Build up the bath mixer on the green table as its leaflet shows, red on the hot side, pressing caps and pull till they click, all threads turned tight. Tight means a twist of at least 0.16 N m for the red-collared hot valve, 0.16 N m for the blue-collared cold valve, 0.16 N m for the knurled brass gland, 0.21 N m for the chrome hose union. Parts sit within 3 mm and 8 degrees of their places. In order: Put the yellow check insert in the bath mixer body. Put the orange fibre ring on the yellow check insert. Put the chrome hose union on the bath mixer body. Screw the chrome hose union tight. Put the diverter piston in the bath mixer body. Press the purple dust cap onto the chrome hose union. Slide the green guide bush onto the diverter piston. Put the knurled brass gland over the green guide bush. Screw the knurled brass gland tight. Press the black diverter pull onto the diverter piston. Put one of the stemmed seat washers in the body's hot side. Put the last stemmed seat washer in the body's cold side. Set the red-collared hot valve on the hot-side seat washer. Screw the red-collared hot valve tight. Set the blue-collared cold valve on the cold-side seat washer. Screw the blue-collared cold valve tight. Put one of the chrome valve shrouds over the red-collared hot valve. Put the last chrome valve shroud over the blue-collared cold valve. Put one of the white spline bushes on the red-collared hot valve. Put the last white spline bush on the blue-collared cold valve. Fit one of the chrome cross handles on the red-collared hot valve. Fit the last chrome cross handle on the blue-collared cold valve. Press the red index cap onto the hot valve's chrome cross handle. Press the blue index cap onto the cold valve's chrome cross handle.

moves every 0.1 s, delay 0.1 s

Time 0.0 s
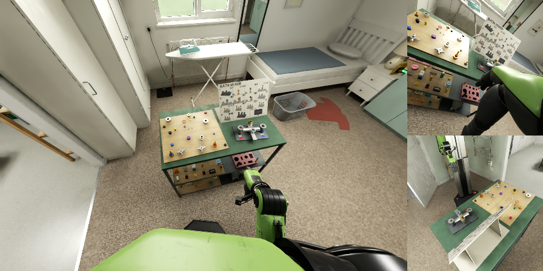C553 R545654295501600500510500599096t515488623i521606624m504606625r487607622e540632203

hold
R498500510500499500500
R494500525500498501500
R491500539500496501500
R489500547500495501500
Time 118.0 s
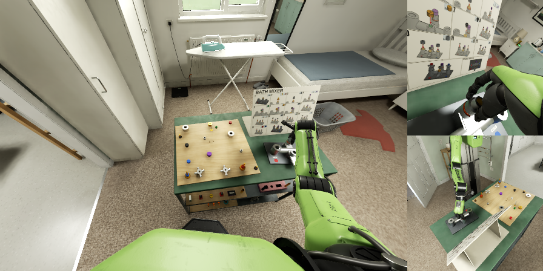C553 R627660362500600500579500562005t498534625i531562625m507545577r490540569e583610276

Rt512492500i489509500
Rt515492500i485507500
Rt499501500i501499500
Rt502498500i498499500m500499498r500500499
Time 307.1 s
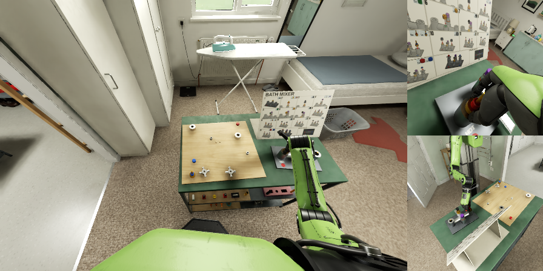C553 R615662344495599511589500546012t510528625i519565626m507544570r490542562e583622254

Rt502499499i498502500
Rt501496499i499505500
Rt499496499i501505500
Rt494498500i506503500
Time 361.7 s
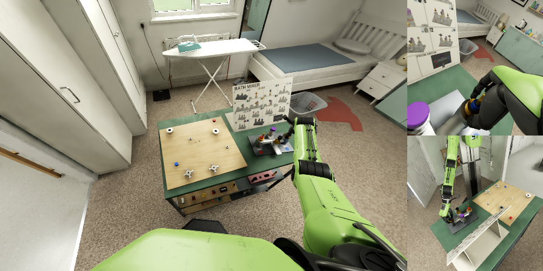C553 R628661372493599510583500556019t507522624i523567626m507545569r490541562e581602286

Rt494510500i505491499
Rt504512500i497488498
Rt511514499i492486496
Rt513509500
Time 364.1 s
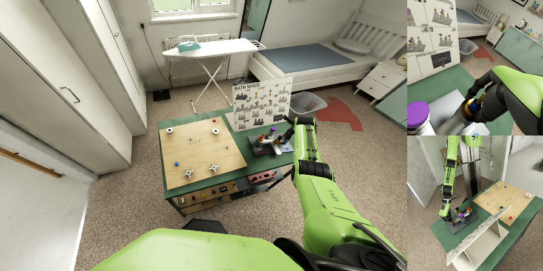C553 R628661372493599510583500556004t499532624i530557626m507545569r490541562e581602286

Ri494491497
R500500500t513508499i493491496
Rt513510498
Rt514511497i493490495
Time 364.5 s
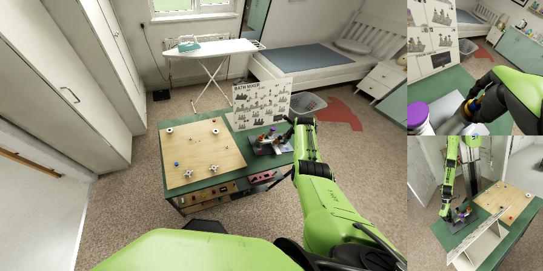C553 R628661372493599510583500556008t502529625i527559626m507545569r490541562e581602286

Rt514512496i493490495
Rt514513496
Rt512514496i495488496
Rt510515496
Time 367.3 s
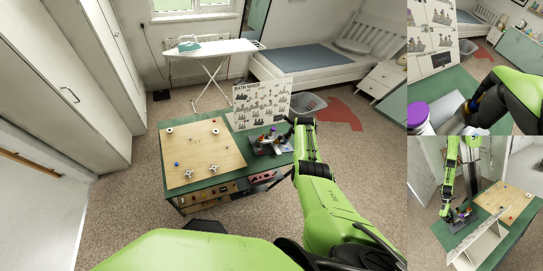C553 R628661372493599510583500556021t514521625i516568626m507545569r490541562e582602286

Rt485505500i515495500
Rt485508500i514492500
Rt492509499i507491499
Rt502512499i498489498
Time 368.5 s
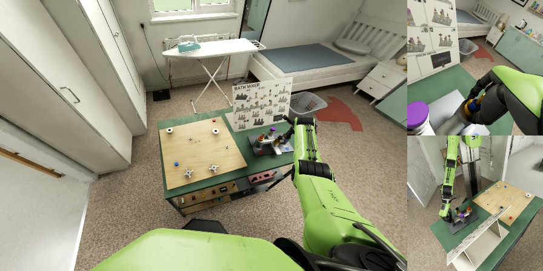C553 R628661372493599510583500556010t504527625i525560626m507545569r490541562e581602286

Rt513514496i495488496
Rt511515496i496488496
hold
Rt502499499i497503500
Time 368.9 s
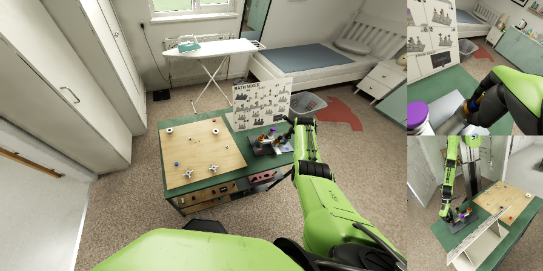C553 R628662372493599511583500556014t513525625i517563626m507545569r490541562e581602286

Rt501496499i499506500
Rt498496499i501505500
Rt493499500i507502500
Rt486503500i513497500
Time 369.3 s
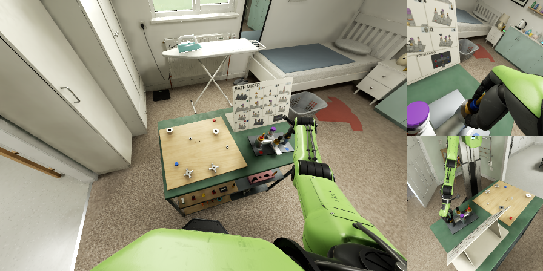C553 R628661372493599510583500556020t514521624i516568626m507545569r490541562e582602286

Rt484508500i515493500
Rt489509500i510492500
Rt499510500i502491499
Rt508513499i495487497
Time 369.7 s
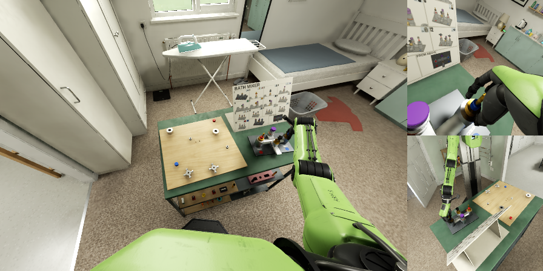C553 R628661372493599510583500556010t497528624i532561626m507545569r490541562e581602286

Rt511514499i492486496
Rt512509500i493490497
Rt512508500
Rt513509499i494491496
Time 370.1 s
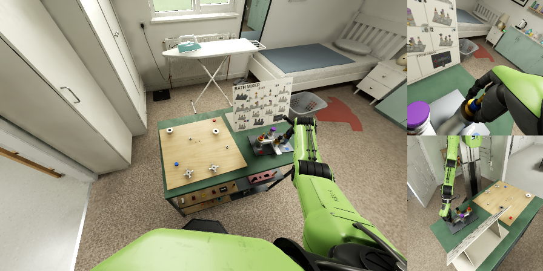C553 R628661372493599510583500556006t500531625i528558626m507545569r490541562e582602286

Rt513510498i493491496
Rt514511497i493490495
Rt514512496i493490495
Rt513514496i494488495
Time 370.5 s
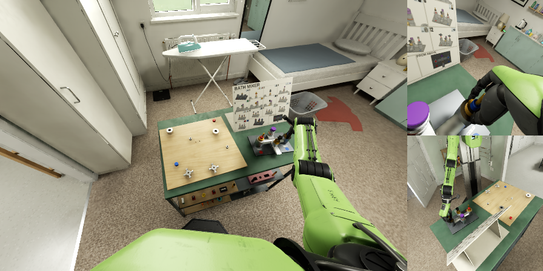C553 R628661372493599510583500556012t506526625i523561626m507545569r490541562e581602286

Rt511515496i495488496
Rt509516496
Rt503500499i498502500
Rt501497499i499505500
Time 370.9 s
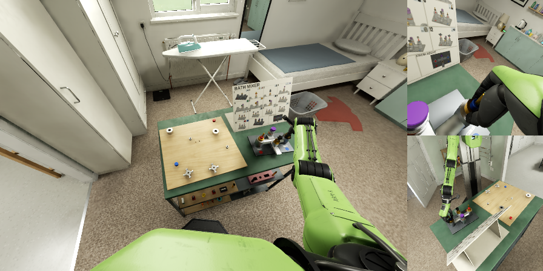C553 R628662372493599510583500556015t514525625i515563626m507545569r490541562e581602286

Rt500496499i500505500
Rt495498500i505503500
Rt489501500i511499500
Rt484506500i515494500
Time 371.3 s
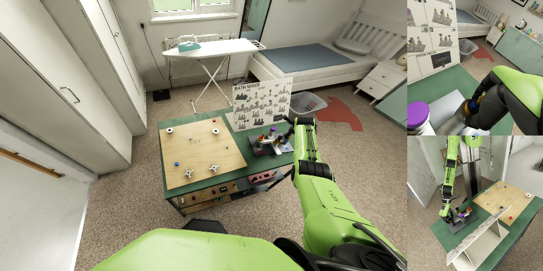C553 R628661372493599510583500556021t512521624i518568626m507545569r490541562e582602286

Rt486508500i513492500
Rt494510500i505491500
Rt504512500i497489498
Rt511514499i492486496
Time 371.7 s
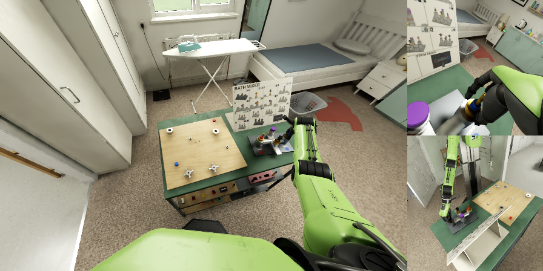C553 R628661372493599510583500556007t497530624i532559626m507545569r490541562e581602286

R500500500t513509500
Ri494490497
Rt513508499i494491496
Rt513509498i493491496
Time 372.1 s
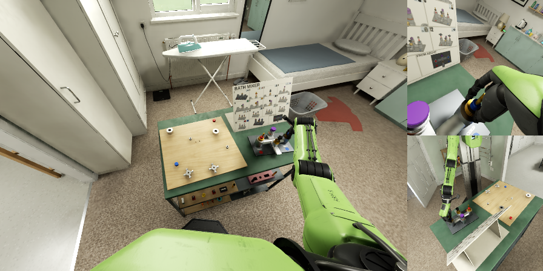C553 R628661372493599510583500556006t501530625i529557626m507545569r490541562e581602286

Rt513510497i492491495
Rt513511497i492490496
Rt513513497i493489496
Rt513514496i495488496
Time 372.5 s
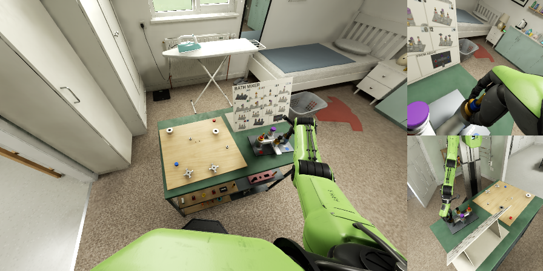C553 R628662372493599510583500556013t507526625i522562626m507545569r490541562e581602286

Ri497488496
Rt504501499i496502500
Rt502498499i498504500
Rt501497499i499506500
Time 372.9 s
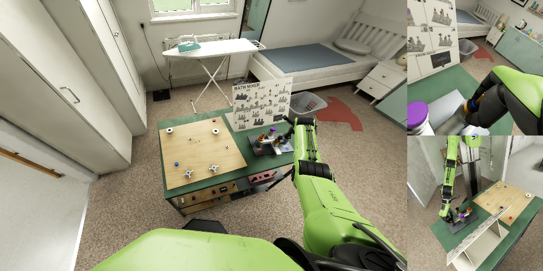C553 R628662372493599511583500556016t514523625i516564626m507545569r490541562e581602286

Rt498497500i502504500
Rt491500500i508501500
Rt486504500i514496500
Rt485508500i515492500
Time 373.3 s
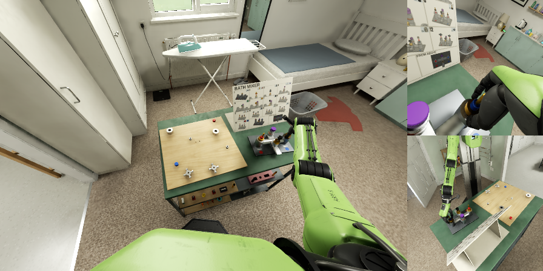C553 R628662372493599510583500556020t509521624i520568626m507545569r490541562e581602286

Rt491509500i509491500
Rt500511500i500490499
Rt508513499i493487496
Rt511514499i492486496
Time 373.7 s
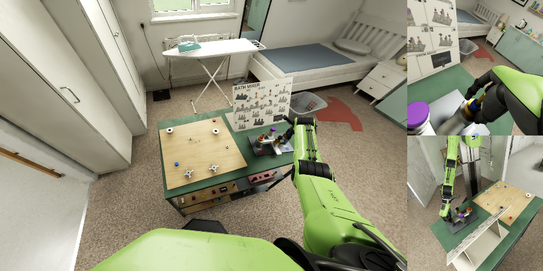C553 R628662372493599510583500556005t498531624i531558626m507545569r490541562e581602286

Rt512509500i493490497
R500500500t513508499
Ri493491496
Rt513510498
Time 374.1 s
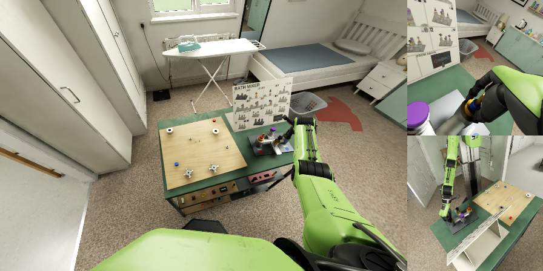C553 R628662372493599510583500556008t502529625i527559627m507545569r490541562e581602286

Rt514511497i493490495
Rt514512496i493489495
Rt514513496
Rt512515496i495487496
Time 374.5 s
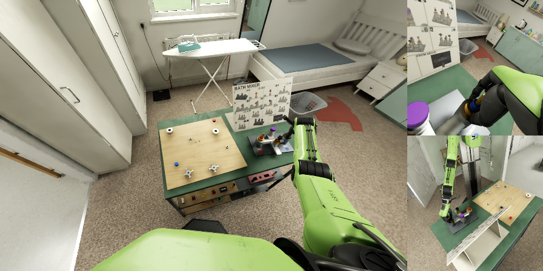C553 R628662372493599510583500556013t508526625i520563626m507545569r490541562e581602286

Rt510516496i498487496
Rt503499500i497502500
Rt500496500i499505500
Rt498496500i501505500
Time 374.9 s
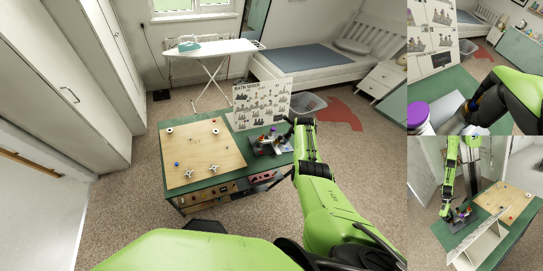C553 R628662372493599511583500556016t515524625i515565626m507545569r490541562e581602286

Rt493498500i506502500
Rt487502500i512498500
Rt484507500i515493500
Rt488509499i511492499
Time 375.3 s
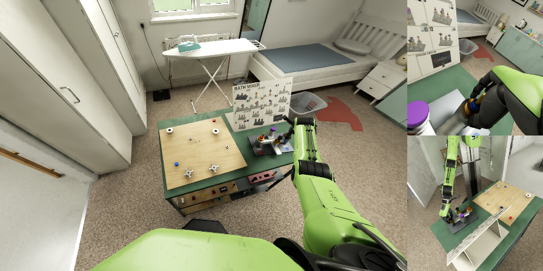C553 R628662372493599510583500556019t506522625i524567627m507545569r490541562e581602286

Rt497510499i504491499
Rt506512499i496488497
Rt511514499i492486496
Rt512509500i493490497
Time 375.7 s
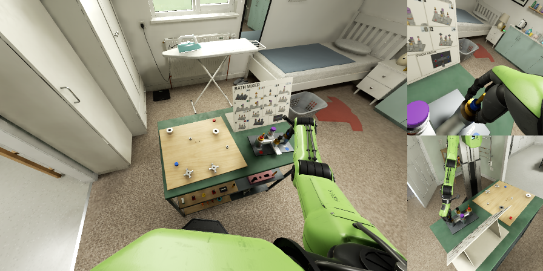C553 R628662372493599510583500556004t499532624i530557625m507545569r490541562e581602286

hold
Rt513508499i494491497
Rt513509498i493490496
Rt514510497i493490495
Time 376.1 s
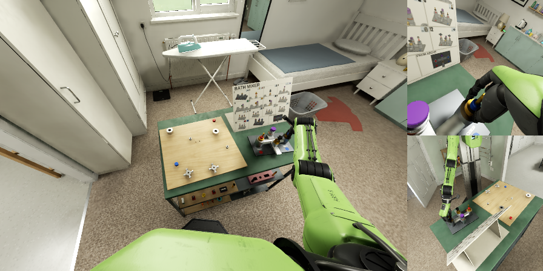C553 R628662372493599510583500556007t502530625i528559626m507545569r490541562e581602286

Rt514511497i493490495
Rt514513496i494489495
Ri494488496
Rt511515496
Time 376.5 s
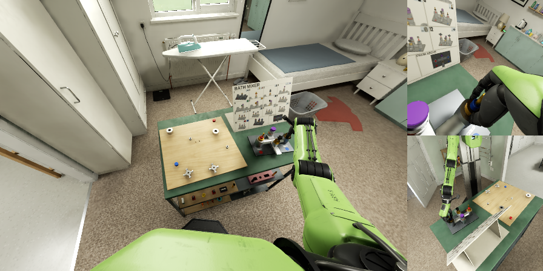C553 R628662372493599510583500556013t509525625i520563626m507545569r490541562e581602286

Rt504500499i496502500
Rt502497499i499504500
Rt501496500i500505500
Rt497497500i504503500
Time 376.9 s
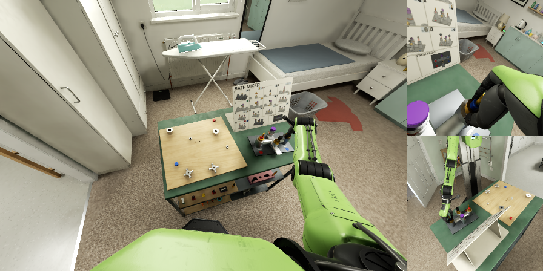C553 R628662372493599510583500556019t515522624i515567626m507545569r490541562e581602286

Rt490500500i510500500
Rt484505500i514495500
Rt485508500i514492500
Rt492510500i507492500
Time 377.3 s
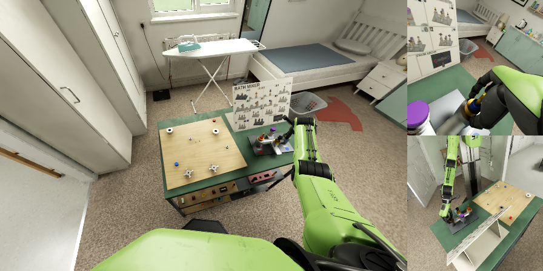C553 R628662372493599510583500556017t502523624i527566626m507545569r490541562e581602286

Rt502512500i498489499
Rt510514499i493486496
Rt511513499i492486496
Rt513508499i494491496
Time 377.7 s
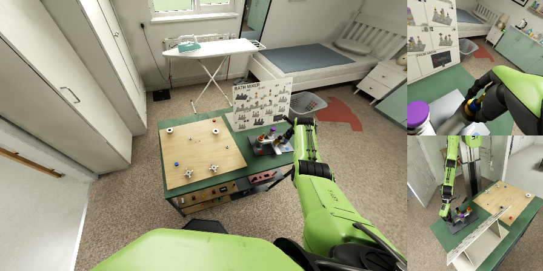C553 R628662372493599510583500556003t499532624i530556626m507545569r490541562e581602286

Ri493491496
Rt513508499i493491496
Rt514509498i493491496
Rt514511497i493490495
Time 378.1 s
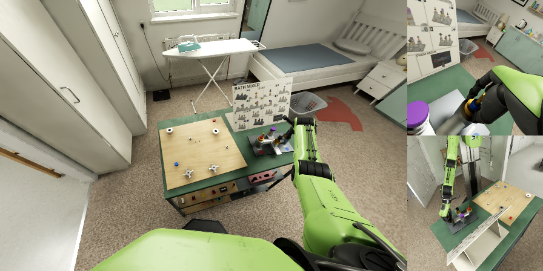C553 R628662372493599510583500556008t502529625i526559626m507545569r490541562e581602286

Rt514512496i494489495
Ri494488496
Rt511515496
hold
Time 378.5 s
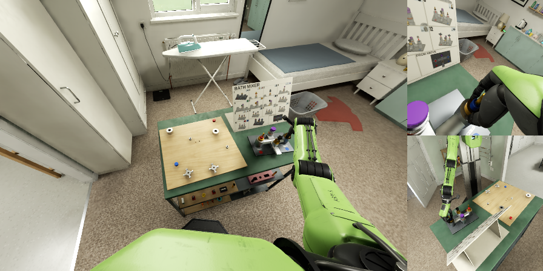C553 R628662372493599510583500556014t511525625i518563626m507545569r490541562e581602286

Rt503498500i498503500
Rt502496500i499506500
Rt499496500i501505500
Rt493499500i507502500
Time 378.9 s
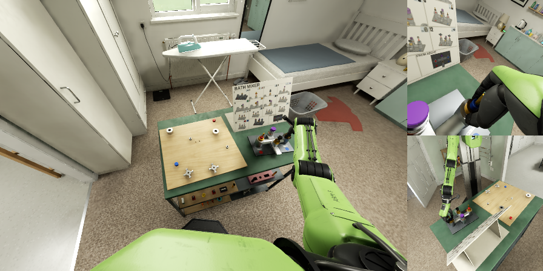C553 R628662372493599510583500556019t515522625i516567626m507545569r490541562e581602286

R500501500t486503500i512497500
Rt484507500i514493500
Rt489509499i510492499
Rt499511499i503490499
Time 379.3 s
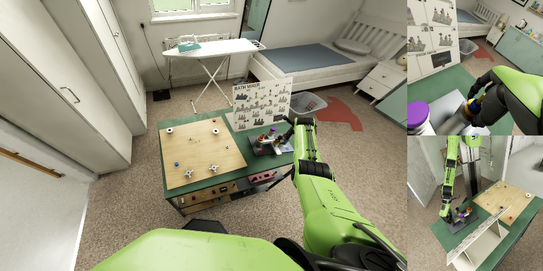C553 R628662372493599510583500556014t499525625i530564627m507545569r490541562e581602286

Rt508513499i495488497
Rt511514499i492486496
Rt512509500i493490497
Rt513508500
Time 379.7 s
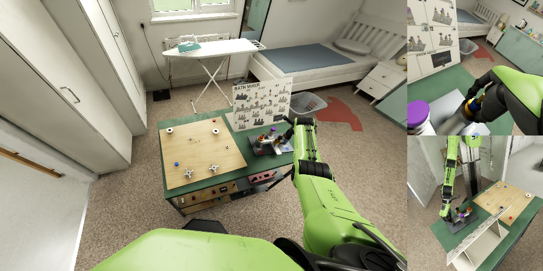C553 R628662372493599510583500556004t499532624i530557626m507545569r490541562e581602286

Rt514509499i493491496
Rt514510498i493491496
Rt514511497i493491495
Rt514512496i494490495
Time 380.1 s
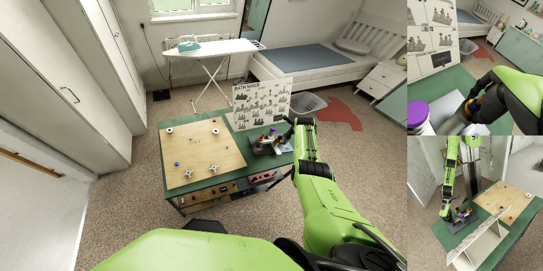C553 R628662372493599510583500556010t504528625i525560626m507545569r490541562e581602286

Rt513513496i494489496
R499499500t512515496i495488496
hold
Rt503500499i497502500
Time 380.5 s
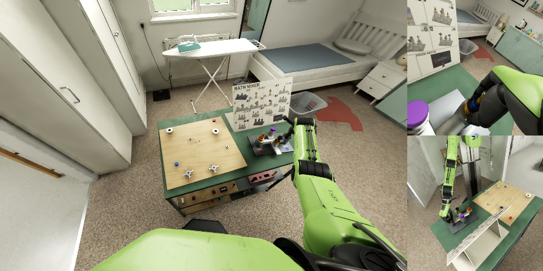C553 R628662372493599510583500556014t513525625i517563626m507545569r490541562e581602286

Rt501497499i499505500
Rt500496499i500505500
Rt496498500i505503500
Rt489501500i511499500
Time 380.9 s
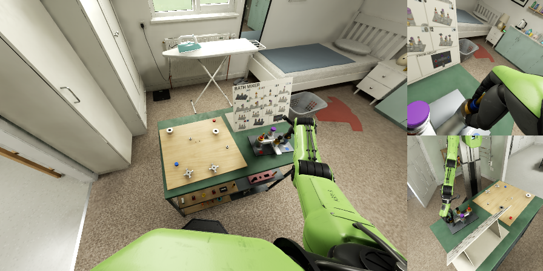C553 R628662372493599510583500556020t514522624i516568626m507545569r490541562e582602286

Rt484506500i514494500
Rt486508500i513492500
Rt494510500i505491499
Rt504512500i497489498
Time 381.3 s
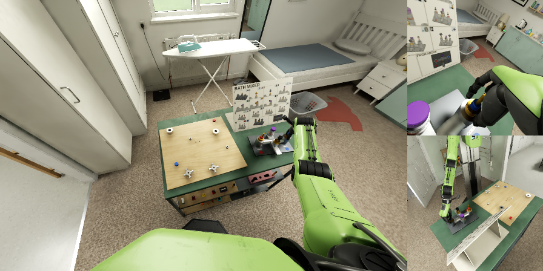C553 R628662372493599510583500556012t497527624i532562626m507545569r490541562e581602286

R500500500t511514499i492486496
Rt513509500i493490497
hold
Rt514509499i494491496
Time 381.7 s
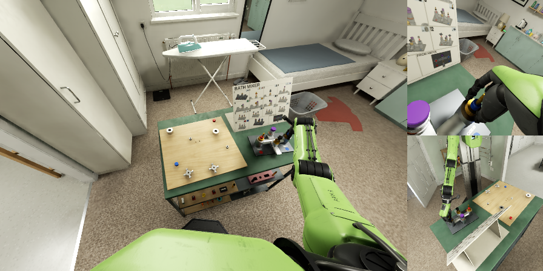C553 R628662372493599510583500556005t499531624i529557626m507545569r490541562e581602286

Rt513510498i493491496
Rt514510498i493491496
Rt514511497i493490496
Rt513513496i494489496
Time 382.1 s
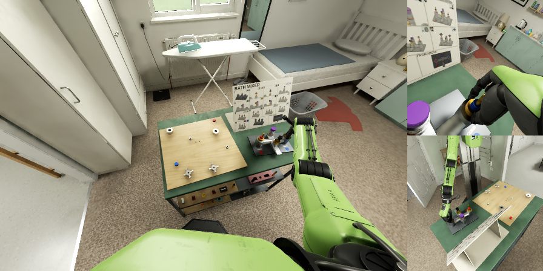C553 R628662372493599510583500556011t505527625i524561626m507545569r490541562e581602286

Rt512515496i494488496
Rt511516496
Rt504501499i496502500
Rt502498499i499504500
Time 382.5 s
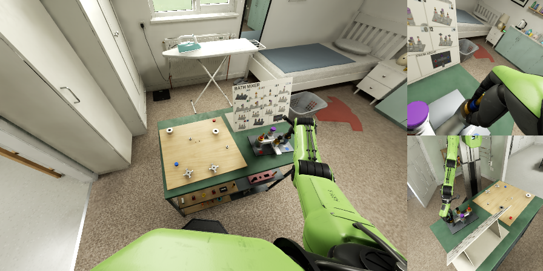C553 R628662372493599511583500556015t514524625i515563626m507545569r490541562e581602286

Rt500496499i499506500
Rt498497500i503504500
Rt491500500i508501500
Rt486505500i514496500
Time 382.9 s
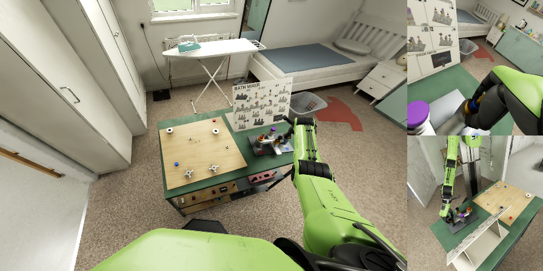C553 R628662372493599510583500556021t513521624i517569626m507545569r490541562e581602286

Rt484508500i514492500
Rt491509500i509491500
Rt500511500i500490499
Rt509513499i494487496
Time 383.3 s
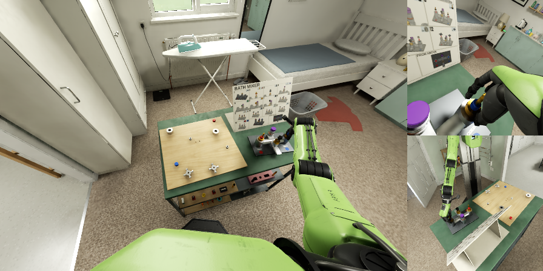C553 R628662372493599510583500556009t497529625i532561627m507545569r490541562e581602286

Rt512514498i492486495
Rt513509500i494490497
Rt513509499i493491496
Rt514509499i493491496
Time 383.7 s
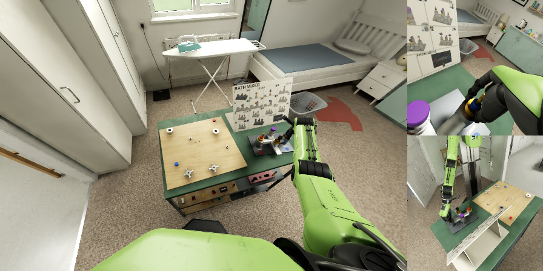C553 R628662372493599510583500556005t499531624i529557626m507545569r490541562e581602286

Rt514510498i493491496
Rt514511497i493490496
Rt513512496i493490495
Rt513514496i494489495
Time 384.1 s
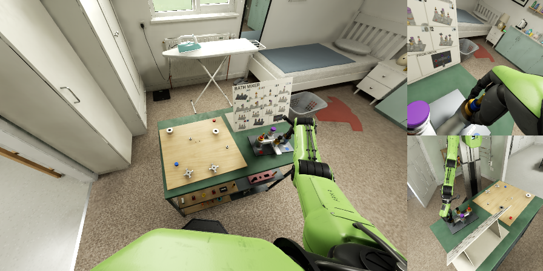C553 R628662372493599510583500556012t506526625i523561626m507545569r490541562e581602286

Rt511515496i496488496
Ri498487496
Rt502499499i497502500
Rt500496499i499505500
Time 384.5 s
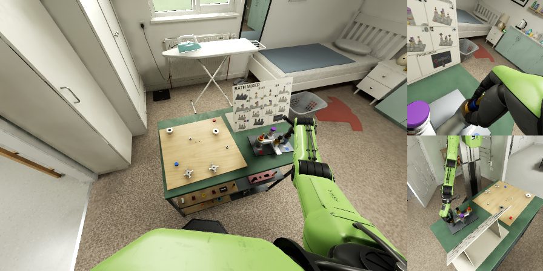C553 R628662372493599510583500556014t516525625i516564626m507545569r490541562e581602286

Rt498496499i500505500
Rt493498500i506503500
Rt487502500i512498500
Rt484507500i515493500
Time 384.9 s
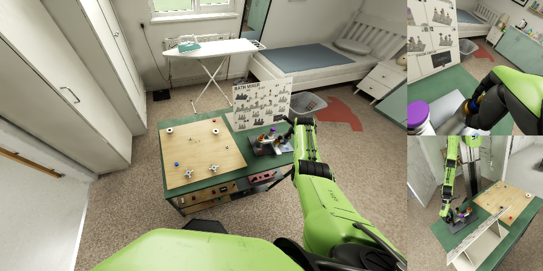C553 R628662372493599510583500556021t511521624i519569626m507545569r490541562e581602286

Rt488509500i511491500
Rt496510500i503491499
Rt506512500i496488498
Rt511514499i492486496
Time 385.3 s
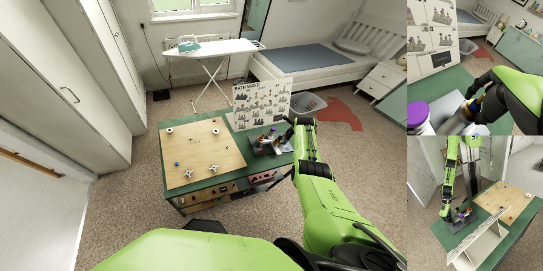C553 R628662372493599510583500556006t498530624i531559626m507545569r490541562e581602286

Rt512509500i493490497
Rt513509499
Ri494491496
Rt515509499i494491496
